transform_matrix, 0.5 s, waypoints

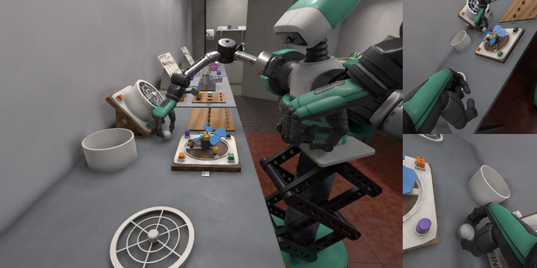R 591 -107 882, 0 0 -100, 77 64 1, 29, tips 15 25 124, 24 69 125, 6 69 125, -9 40 60, -21 40 55. L 306 358 1048, 0 0 -100, -81 58 0, 4, tips 17 -33 106, 18 -60 108, 7 -43 74, -10 -40 66, -21 -39 60. Camera 523 656 1237, -9 -90 -43, -99 11 -1
right matrix: -0.640 0.769 0.004 0.591 0.769 0.640 0.005 -0.107 0.001 0.006 -1.000 0.882; gripper: 0.029; thumb: 0.015 0.025 0.124; index: 0.024 0.069 0.125; middle: 0.006 0.069 0.125; ring: -0.009 0.040 0.060; little: -0.021 0.040 0.055
left matrix: -0.583 -0.813 -0.004 0.306 -0.813 0.583 -0.003 0.358 0.005 0.002 -1.000 1.048; gripper: 0.004; thumb: 0.017 -0.033 0.106; index: 0.018 -0.060 0.108; middle: 0.007 -0.043 0.074; ring: -0.010 -0.040 0.066; little: -0.021 -0.039 0.060

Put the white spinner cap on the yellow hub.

right matrix: -0.640 0.769 0.003 0.590 0.769 0.640 0.005 -0.107 0.002 0.005 -1.000 0.901; gripper: 0.015; thumb: 0.016 0.030 0.123; index: 0.023 0.065 0.124; middle: 0.006 0.066 0.124; ring: -0.010 0.042 0.057; little: -0.021 0.041 0.052
left matrix: -0.584 -0.812 -0.007 0.307 -0.812 0.584 -0.002 0.358 0.006 0.004 -1.000 1.048; middle: 0.007 -0.044 0.074; little: -0.022 -0.039 0.059
